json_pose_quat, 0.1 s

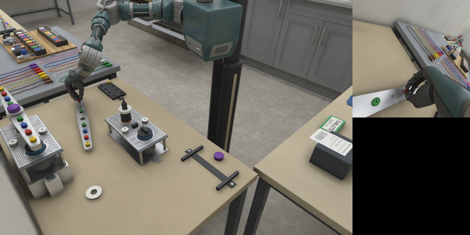R 608 -120 844, -2 0 -100, 68 -73 -1, 3, tips 15 36 124, 24 56 126, 6 54 125, -10 41 61, -22 40 55. Base. Camera 666 937 1458, -36 -71 -60, -89 46 -1
{"arm": {"position": [0.608, -0.120, 0.844], "rotation": [0.003, -0.931, -0.366, 0.008], "gripper": 0.003, "thumb": [0.015, 0.036, 0.124], "index": [0.024, 0.056, 0.126], "middle": [0.006, 0.054, 0.125], "ring": [-0.010, 0.041, 0.061], "little": [-0.022, 0.040, 0.055]}, "base": [0.000, 0.000, 0.000]}

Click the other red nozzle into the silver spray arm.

{"arm": {"position": [0.607, -0.121, 0.840], "gripper": 0.000, "thumb": [0.016, 0.039, 0.123], "index": [0.023, 0.053, 0.125], "little": [-0.021, 0.040, 0.055]}}
